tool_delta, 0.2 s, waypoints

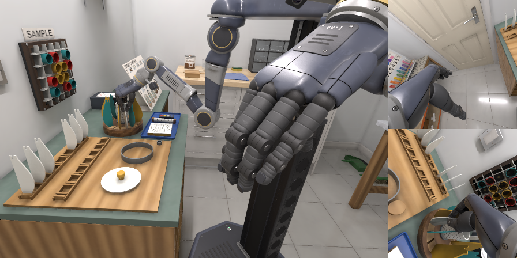R -289 352 880, -20 95 22, -90 -8 -44, 0, tips 15 40 124, 16 53 126, 6 45 62, -11 43 56, -22 42 51. L 95 126 203, 0 100 0, 89 0 46, 96, tips 15 12 123, 21 -106 124, 4 -106 125, -13 -107 122, -28 -104 102. Base. Camera 485, 2 44 90, 100 -5 0

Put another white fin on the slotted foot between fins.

R501499502t500499500i500501500m500500500r500500500l501499501 L500500500 B500500500
